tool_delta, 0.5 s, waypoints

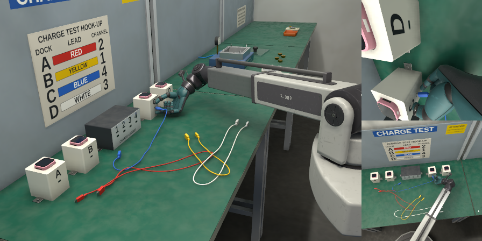R -112 543 1411, -89 1 -45, -2 100 6, 13, tips 15 28 122, 15 76 123, 6 36 85, -9 31 77, -18 32 67. Base. Camera 590, -1 40 92, 100 3 0

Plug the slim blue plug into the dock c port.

R491498491498493508497t500500499i500492500m500500501r500500500l500500503 B500500500
